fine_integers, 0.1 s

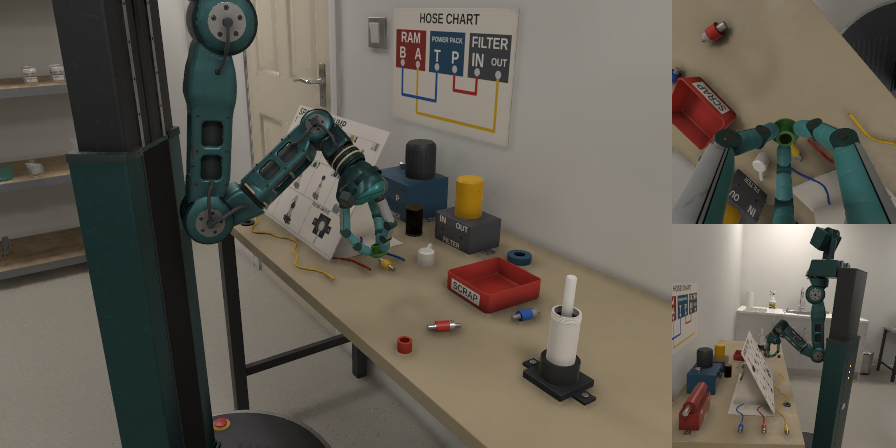R 341 24 91, 26 -5 -96, -75 62 -23, 22, tips 0 -16 153, 19 11 153, -18 10 153. Base. Camera 418 -1008 527, -14 92 -36, 99 14 -2
34079,2420,9051,-12610,26258,-2314,2233,0,-1617,15265,1896,1095,15278,-1761,1017,15282,0,0,0

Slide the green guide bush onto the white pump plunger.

38609,-630,11310,-11794,25053,-3303,744,0,-622,14807,689,391,14661,-558,315,14626,1,0,1
